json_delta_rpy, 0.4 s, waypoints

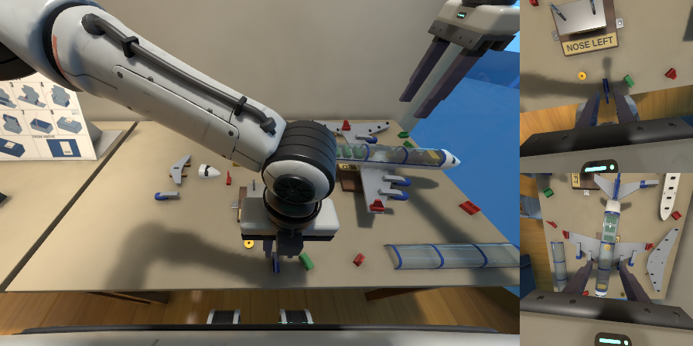R 531 -358 279, 0 1 -100, 99 -11 0, 65. L 264 -40 99, 0 -1 -100, -2 -100 1, 33. Base. Head 0 49. Camera 148 0 474, 66 0 -75, 0 -100 0

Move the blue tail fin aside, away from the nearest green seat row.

{"right": {"position": {"x": 0.1, "y": 0.1, "z": 0.1}}, "left": {"position": {"x": -0.7, "y": 1.1, "z": -83.4}, "rotation": {"roll": 0.0, "pitch": 0.1, "yaw": 0.0}}, "base": {"forward": -0.1, "left": 0.0, "turn_left": 0.0}, "head": {"pan": -0.1, "tilt": 0.0}}
